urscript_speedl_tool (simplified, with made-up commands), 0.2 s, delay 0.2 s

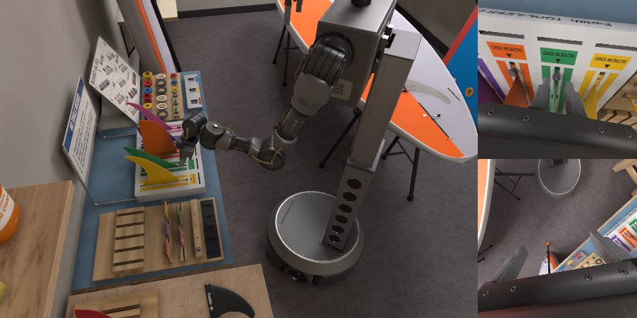R 200 598 1317, 0 100 0, -46 0 -89, 110. L -247 1043 972, -35 94 -1, 3 0 -100, 26. Base. Camera 1105, -1 73 68, 100 1 0

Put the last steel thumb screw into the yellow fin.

right: speedl(in_tool([0.000, 0.000, 0.000, 0.00, 0.00, 0.00]), a=5)
right: rq_move(0)
left: speedl(in_tool([0.012, 0.201, 0.000, -0.24, -0.01, -0.66]), a=5)
left: rq_move(195)
set_base([0.000, 0.000, 0.00])
